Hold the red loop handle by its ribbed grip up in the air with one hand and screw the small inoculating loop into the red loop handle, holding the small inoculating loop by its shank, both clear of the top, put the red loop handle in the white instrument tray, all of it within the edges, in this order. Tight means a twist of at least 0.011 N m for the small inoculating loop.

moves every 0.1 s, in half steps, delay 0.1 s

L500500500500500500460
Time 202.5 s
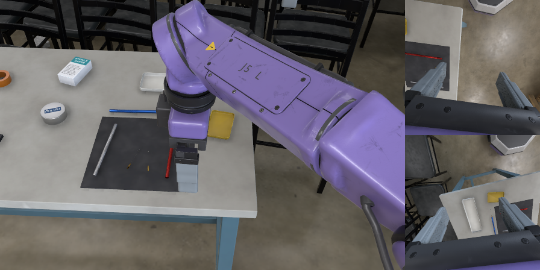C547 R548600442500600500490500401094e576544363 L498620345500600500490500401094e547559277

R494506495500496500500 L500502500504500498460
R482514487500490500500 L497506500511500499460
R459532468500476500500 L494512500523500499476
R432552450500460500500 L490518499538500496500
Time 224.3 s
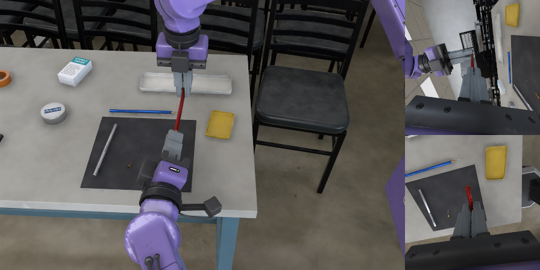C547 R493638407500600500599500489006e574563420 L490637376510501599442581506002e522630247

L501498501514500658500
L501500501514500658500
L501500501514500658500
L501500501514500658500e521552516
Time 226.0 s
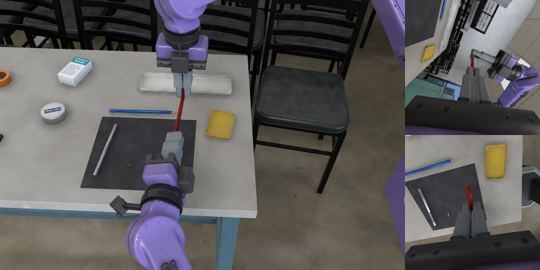C547 R493638406500600499599500489006e574563420 L490637375510500599476403503002e531649252

hold
L501500501
hold
L501500501500500492500
L500500500496500451500
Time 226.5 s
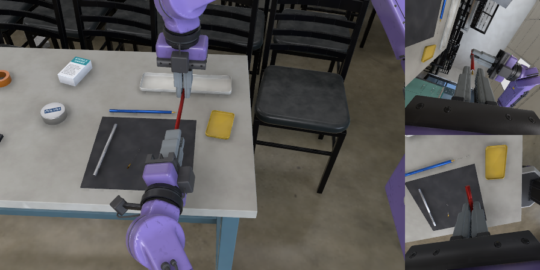C547 R493638407500600500599500489006e574563420 L490637376510500599476403503013e531649252

L499500499490500403500
L499500499488500366500
L500500500487500349500
L500500500486500345500e479460487
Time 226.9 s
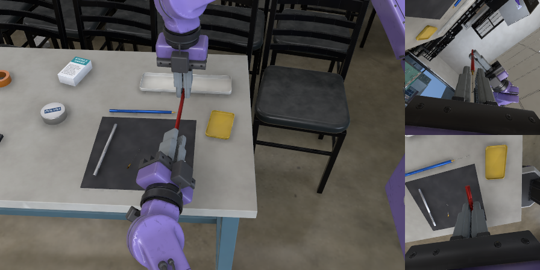C547 R493638407500600500599500489006e574563420 L490637376511500599430429507013e528645250

L500498500486500345500
L500498500486500345500
L499498499487500343500
L500500500486500342500
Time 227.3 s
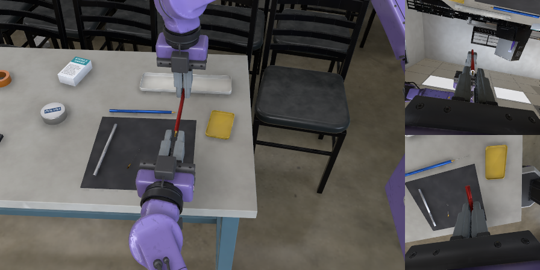C547 R493638407500600500599500489006e574563420 L490637376510500599401510510013e525638248

L500500500486500342500
L500500500486500345500
L500500500486500345500
L500500500487500343500
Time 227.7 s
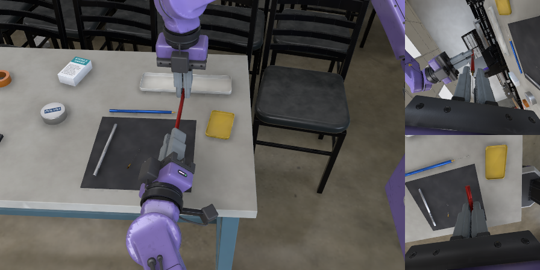C547 R493638407500600500599500489006e574563420 L490637376511500599447585505013e522630247

L499500499487500343500
L500500500487500343500
L500500500486500345500
L500500500486500345500
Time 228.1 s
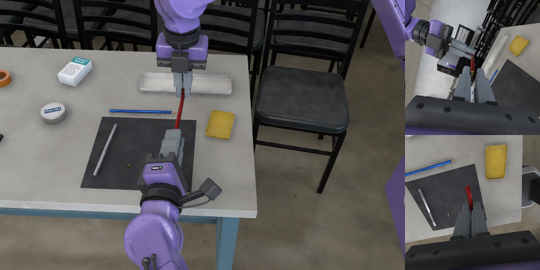C547 R493638407500600500599500489006e574563420 L490637376511500599533594496013e521623247

L500500500486500345500e496464504
L500498500486500345500
L500500500487500343500
L500498500486500342500
